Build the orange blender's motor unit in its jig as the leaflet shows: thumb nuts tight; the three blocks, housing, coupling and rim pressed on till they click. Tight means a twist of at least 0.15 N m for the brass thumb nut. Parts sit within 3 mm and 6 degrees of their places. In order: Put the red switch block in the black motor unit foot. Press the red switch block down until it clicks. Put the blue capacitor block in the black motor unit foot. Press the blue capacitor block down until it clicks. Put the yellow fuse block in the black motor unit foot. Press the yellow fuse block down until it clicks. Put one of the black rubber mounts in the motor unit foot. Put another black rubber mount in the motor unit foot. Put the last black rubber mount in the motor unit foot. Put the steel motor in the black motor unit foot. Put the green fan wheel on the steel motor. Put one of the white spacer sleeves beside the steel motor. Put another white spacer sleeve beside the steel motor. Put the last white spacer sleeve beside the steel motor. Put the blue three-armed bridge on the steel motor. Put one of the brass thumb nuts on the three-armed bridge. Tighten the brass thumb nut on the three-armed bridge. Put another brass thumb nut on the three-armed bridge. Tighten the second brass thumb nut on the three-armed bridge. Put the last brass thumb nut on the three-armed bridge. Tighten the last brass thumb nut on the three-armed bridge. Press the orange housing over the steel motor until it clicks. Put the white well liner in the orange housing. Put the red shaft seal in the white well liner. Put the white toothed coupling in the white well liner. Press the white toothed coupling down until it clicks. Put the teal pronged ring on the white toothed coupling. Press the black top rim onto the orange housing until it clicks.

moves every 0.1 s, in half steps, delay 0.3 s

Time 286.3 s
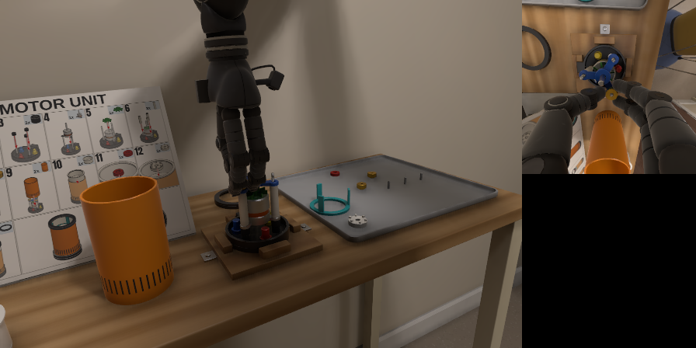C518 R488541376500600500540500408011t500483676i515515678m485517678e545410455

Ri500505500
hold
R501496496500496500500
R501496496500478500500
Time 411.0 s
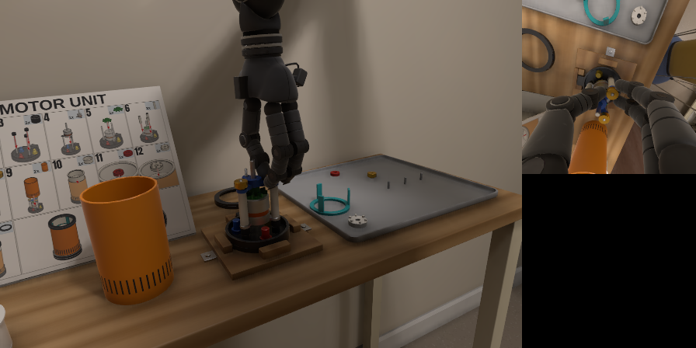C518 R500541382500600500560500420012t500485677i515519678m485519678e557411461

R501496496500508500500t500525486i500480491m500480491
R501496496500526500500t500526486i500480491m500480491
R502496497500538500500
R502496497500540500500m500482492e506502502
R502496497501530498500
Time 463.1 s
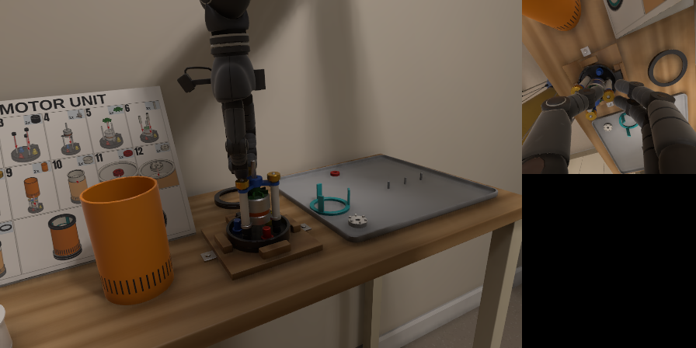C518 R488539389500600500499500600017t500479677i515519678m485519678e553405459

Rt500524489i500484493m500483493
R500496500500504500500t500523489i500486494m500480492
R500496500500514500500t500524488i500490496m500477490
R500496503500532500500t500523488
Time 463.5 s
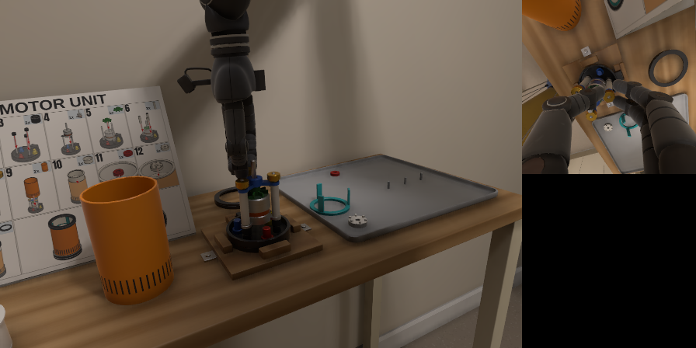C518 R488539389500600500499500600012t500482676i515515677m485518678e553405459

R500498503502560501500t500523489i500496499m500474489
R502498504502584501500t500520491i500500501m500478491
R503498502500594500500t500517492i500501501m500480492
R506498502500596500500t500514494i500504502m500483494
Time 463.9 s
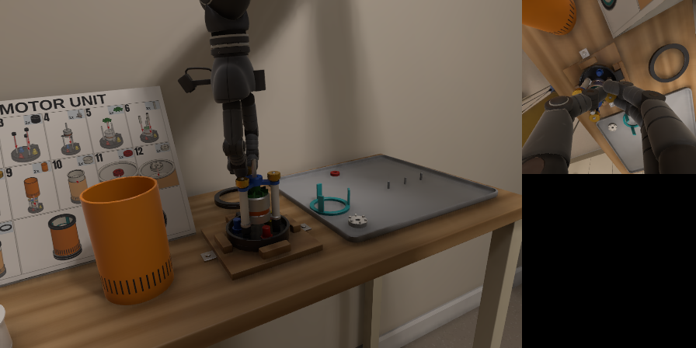C518 R488539389500600500511500599001t500486675i515499670m485519678e554406460

R507498500500596500500t500512495i500505502m500484494
R507498500501594498500t500511496i500505502m500486495
R508498499503590500500t500510496i500504502e509510504
R508500499502586501500m500485495
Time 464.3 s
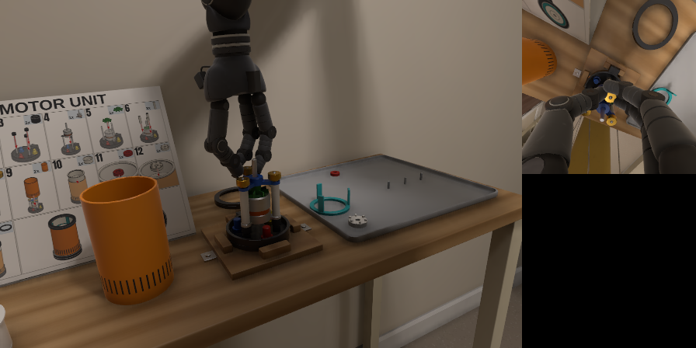C518 R488539390500600500572500570002t500486675i515500672m485519678e557412461

R508500496500566500500t500505498i500501500m500493498e510508503
R505498496501536498500t500501500i500498499m500501500e500490500
R504500495500508500500t500500499i500500499m500502500
R501500496500486500500t500499499i500502500m500503500e500492500
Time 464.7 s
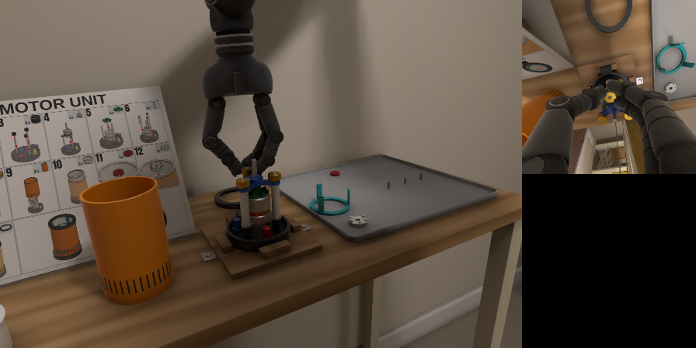C518 R489539391499600500600501508005t500484676i515505674m485518678e560415462

R501500496500460500500t500499499m500503500
R496498495500428500500i500502500
R495496494500410500500m500501500e490480497
R495496494500406500500m500498500e485478497
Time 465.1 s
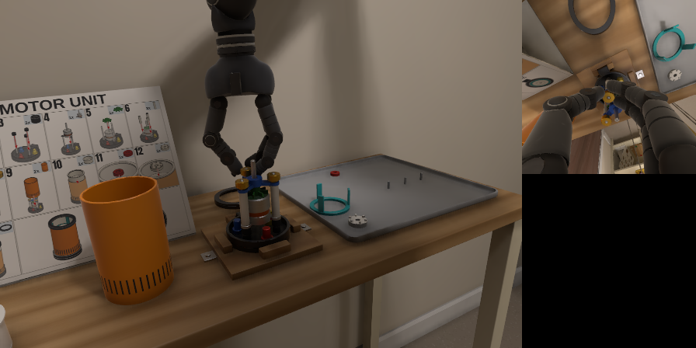C518 R490539391500600500600500497009t500481676i515505673m485519678e559413462

R496496492498404499500t500502499m500498500e491480496
R496496492498404499500e490478497
R497498493500406500500
R496496495500412500500
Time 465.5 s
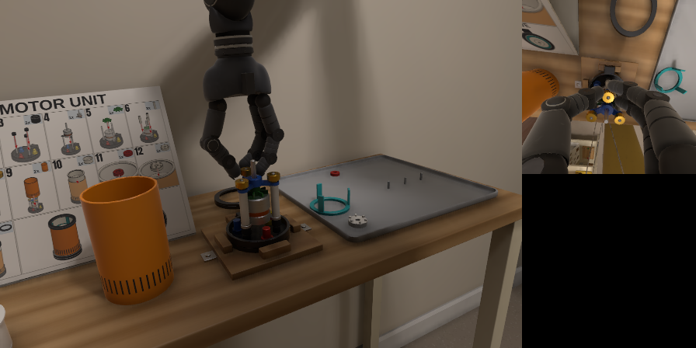C518 R489540391499600501588500548012t500480676i515507673m485522678e556409461

R500502493500418500500t500499501i500508505m500498500
R499496494500444500500t500498501m500496500
R501496496500474500500m500496500
R500498497500500500500t500507498i500498500m500495499
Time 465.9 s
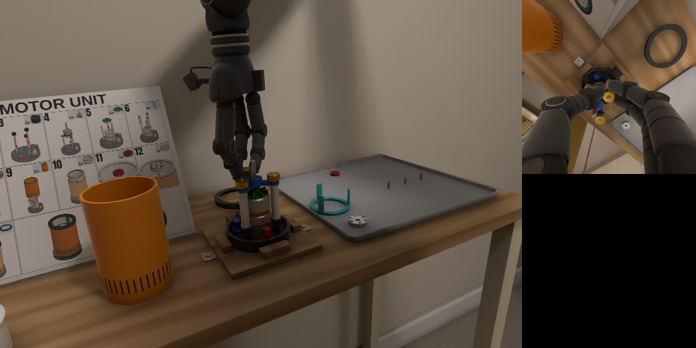C518 R488540389500600500526500597011t500480676i515507673m485520678e553404459

R501498498500520500500t500519492i500487494m500487494
R501498498500550500500t500522490i500484493m500485493
R502498501500580500500t500516493i500491496m500487495
R504496505500594500500t500515494i500497499m500485494
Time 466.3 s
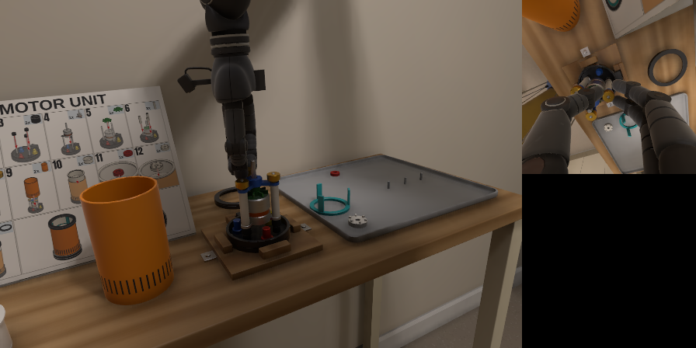C518 R488539389500600500500500600015t500479676i515514678m485517678e552403459

R506496505502594501500t500515494i500499500m500483493e516510509
R506496502503594500500t500518492i500497499m500480492
R507496500501596498500m500481493
R507498500500596500500t500516493i500499500m500482493
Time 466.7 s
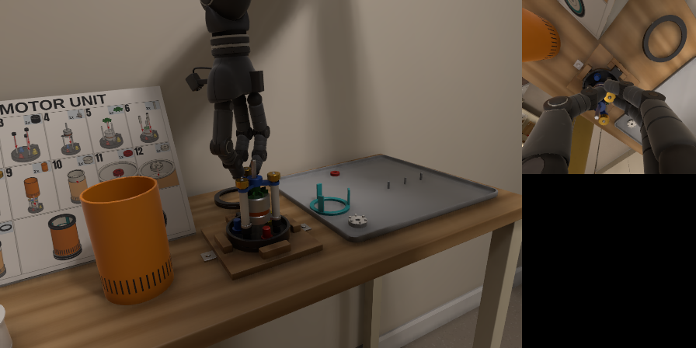C518 R488539390500600500551500586003t500484675i515501672m485518678e555408460

R508498499502590501500t500514494i500501501m500483494
R510498497503576500500t500509497m500489497e512514504
R505498496501548498500t500503499i500500499m500497499e506506502
R502500494500518500500t500500499m500501500
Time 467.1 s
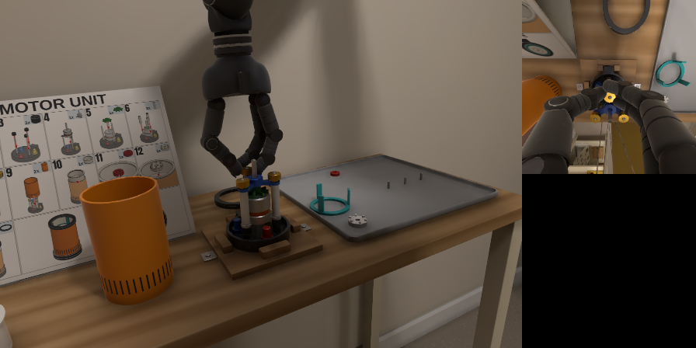C518 R489539391500600500595500530002t500484675i515499672m485518678e558411461

R502500494500494500500t500499499i500502499m500502499
R501498496500474500500t500499499i500503500m500504500
R496498495500444500500i500503501
R495498494500416500500m500501501e490482497
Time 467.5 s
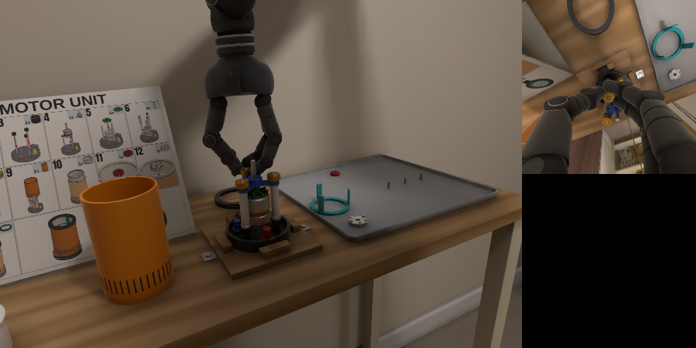C518 R490539391500600500600500493005t500482676i515499671m485518678e559413462

R495498494500406500500m500499500
R495496494500406500500t500502499
R495494494500406500500e490478497
R496498495500406500500m500499500e489478495
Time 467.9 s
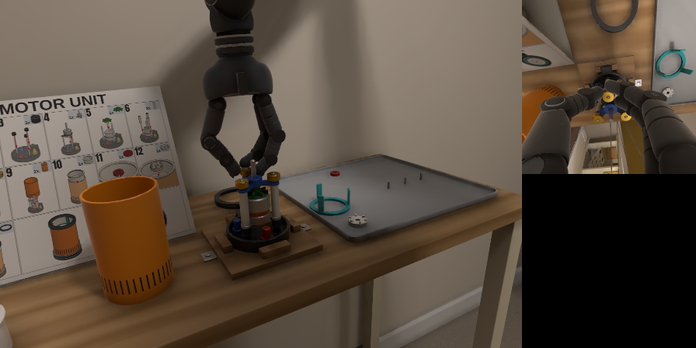C518 R489540391500600500594500533010t500479676i515502672m485521678e557411461

R497498493498408499500
R499498492498414499500
R499494494500432500500t500497501i500513506m500496500
R501498496500462500500e497490500
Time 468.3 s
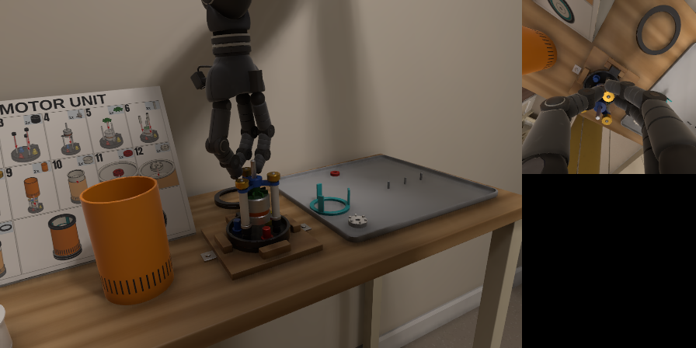C518 R488539390500600501548500588009t500480675i515502672m485520678e554406460

R501498496500490500500t500499501i500508504m500499500
R500498497500512500500t500512496i500493498m500492497
R501500498500538500500t500521491i500484493m500485493
R502496501500568500500t500523489i500482492m500482492
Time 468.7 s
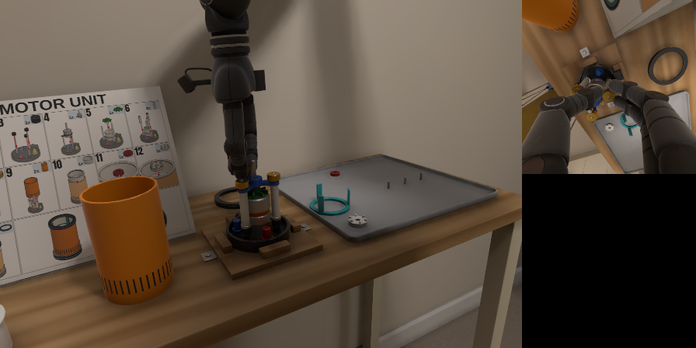C518 R488539389500600500500500600014t500478676i515511676m485518678e552403459

R502498504502588501500t500514494i500493497m500487495
R504496505502594501500t500515494i500497500m500483494e520518510
R505496504502596501500t500517493i500498500m500481493
R506498502500596500500t500519492i500496499m500480492
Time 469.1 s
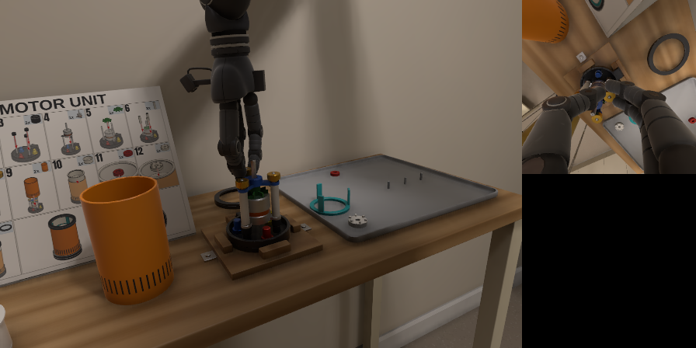C518 R488539389500600500528500596002t500484674i515500672m485517677e553405459

R507498500500594500500t500520491i500496498m500479491
R508498499501590498500t500517493i500498499m500482493
R510498497501584498500t500513495i500500501m500486495
R507498497503560500500t500506498i500500501m500494498
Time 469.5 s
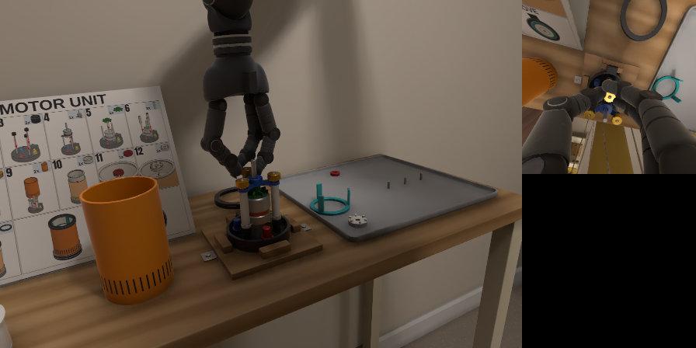C518 R489539390500600500585501553001t500484675i515497672m485517678e557410461

R505498496502530501500t500500499i500500499m500501500e502498501
R504498495500504500500t500499499i500501499m500502500
R501498496500482500500t500498499i500503500m500503500
R496498495500454500500
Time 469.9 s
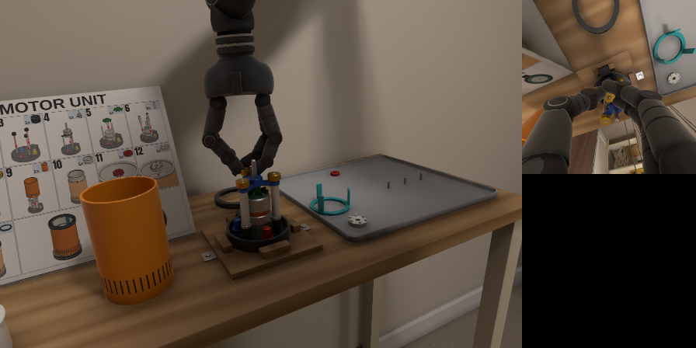C518 R490539391500600500600500500002t500483675i515497672m485517678e560414462

R495498494500424500500i500503500
R495496494500408500500m500499500
R496496495500406500500i500501500m500499500e486478495
R496498495500406500500
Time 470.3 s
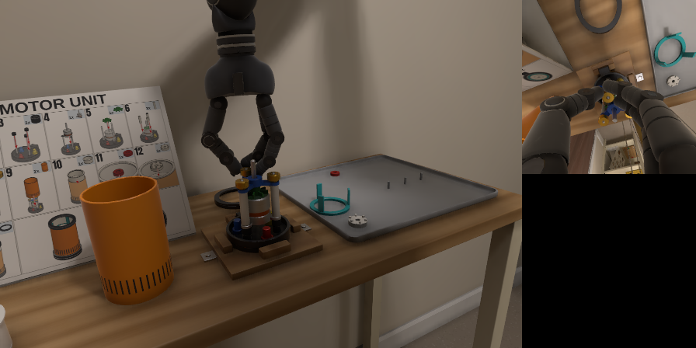C518 R490539391500600500600500510008t500479675i515499672m485520678e559412462

R495498494500406500500
R497498493500408500500e488480496
R497496493500412500500t500501500
R497498493500422500500
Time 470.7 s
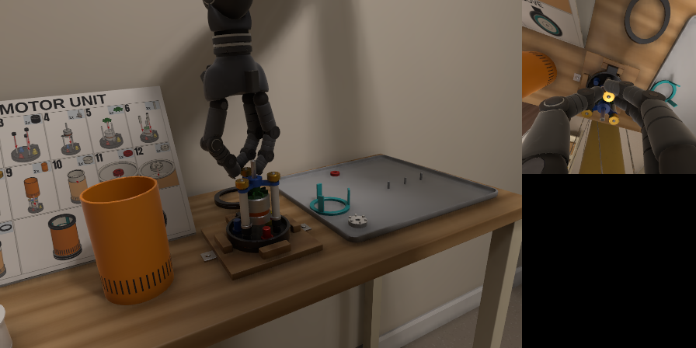C518 R488539390500600500568500573009t500479675i515501672m485519678e556408460

R500500493500450500500
R500494497500478500500t500501500
hold
hold
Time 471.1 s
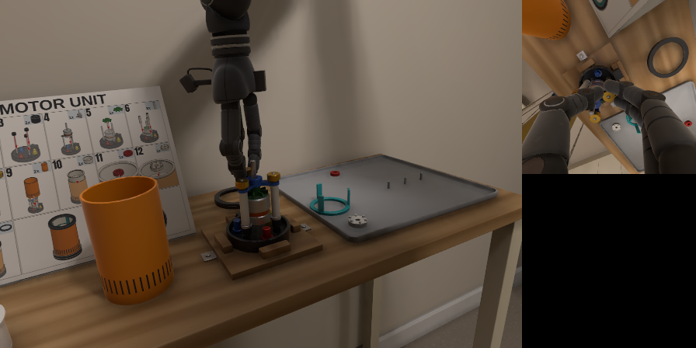C518 R488540389500600500509500600008t500480675i515501672m485519678e552404459

R501498496500500500500
hold
R500498497
hold
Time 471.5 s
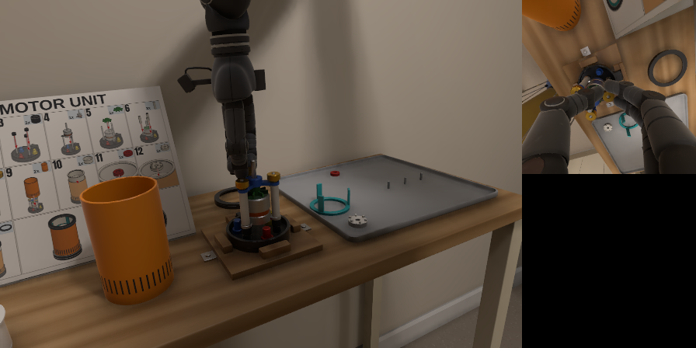C518 R488539389500600500498500600008t500480675i515501672m485519678e552403459

R500498497t500497501i500514506m500497500
Rm500496500
Rm500501500
R501498496t500511496i500493498m500492497
Rt500523490i500480492m500483493
Rt500531485i500474488m500476489
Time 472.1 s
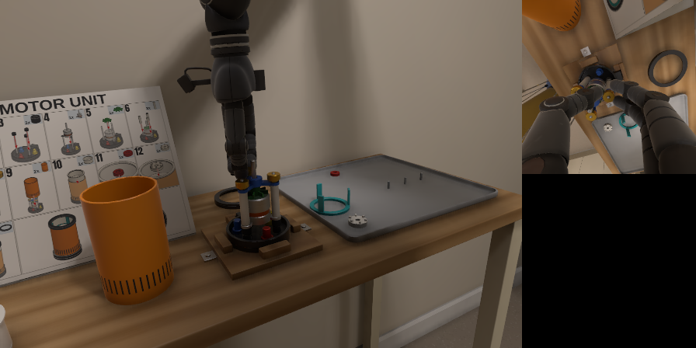C518 R488539389500600500498500600015t500478676i515512677m485518678e552403459

R500498497500502500500t500526487i500482491m500476489
R500498500500512500500t500524488i500491496m500475489
R500498503500526500500t500520490i500495498m500478491
R500498503500556500500t500518492i500497499m500480492
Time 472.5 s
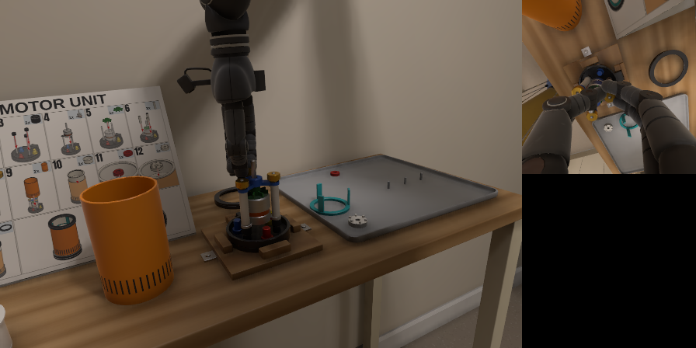C518 R488539388500600500499500600000t500485674i515496671m485518677e552403459

R502498504500582500500t500515494i500499500m500483494e515516506
R504498505502592501500t500513495i500500501
R505498504503596500500t500512495i500501500m500484494
R506498502501596498500t500511496i500502501m500486495
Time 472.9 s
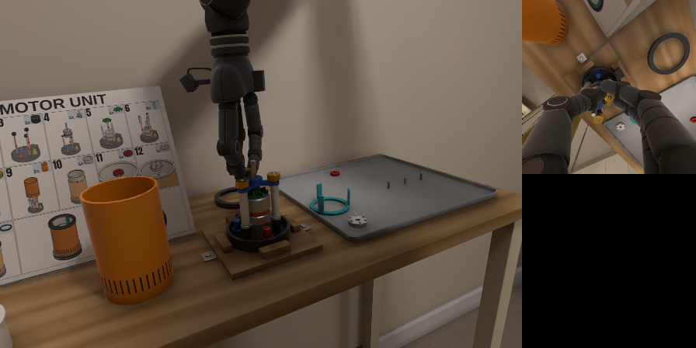C518 R488539389500600500530500595000t500484674i515496672m485518677e553405459

R507498500500596500500t500509496i500503501m500488496
R508498499502592501500t500507497i500504502m500489496
R510500497503588500500t500507498i500504502e511512505
R508498496501572498500t500504499i500501501m500494498
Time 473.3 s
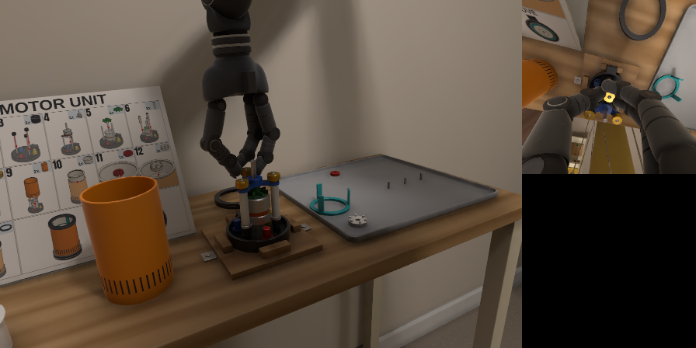C518 R488539390500600500586500551002t500483675i515497673m485517678e556409461

R504498495500542500500t500502499i500498499m500499500
R502500494500512500500t500500499i500499498m500502500
R500500493500490500500t500499499i500501499m500503500
R497500493500466500500t500499499i500503500m500504500
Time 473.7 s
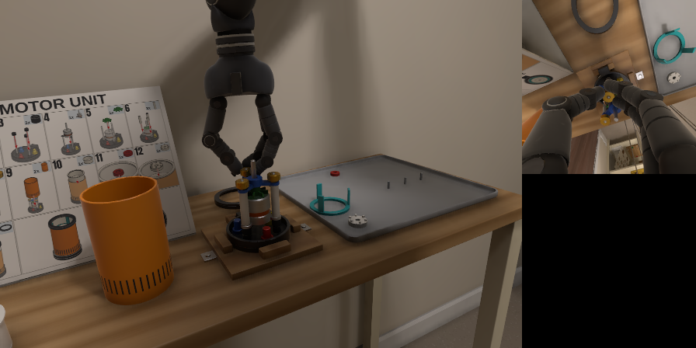C518 R490539391500600500600500495005t500481676i515500674m485517678e559413462

R496498495500436500500t500499500
R495496494500414500500e491480496
R495496494500406500500m500499500e488476496
R494498495500406500500e488480496
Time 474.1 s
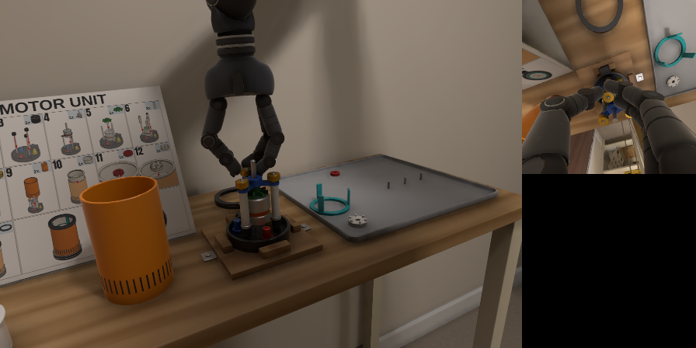C518 R490540391500600500599500512009t500479675i515501673m485520678e559413462

R497500493498406499500i500508502e490484497
R496492495500406500500t500501501i500513503
R496498492500410500500i500513503
R499500492500416500500t500499501i500507503
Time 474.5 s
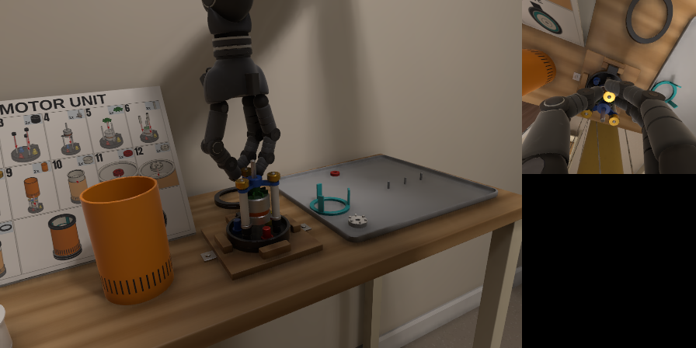C518 R488540390500600500567500574010t500479675i515502673m485520678e555408460

R497496493500438500500t500504500m500496500
R498496496500468500500t500504500
R500498497500496500500m500500501
R501498498500516500500t500511495i500491497m500492497
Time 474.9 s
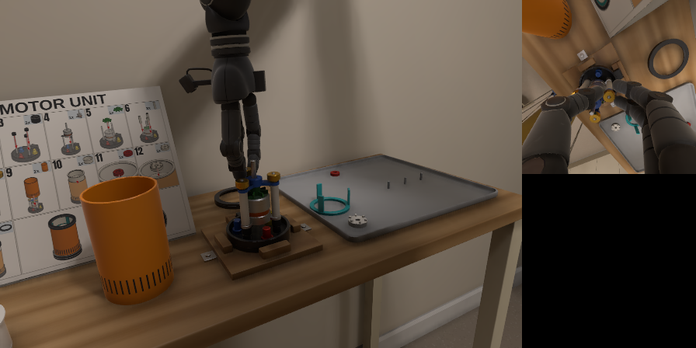C518 R488539389500600501508499600016t500479676i515515677m485520678e552404459

R503498500500544500500t500521489i500484493m500484493
R502498501500574500500t500518491i500487494m500485493
R502498504500590500500t500518492i500491496m500483493e516516509
R506498505502594501500t500519492i500495499m500481493
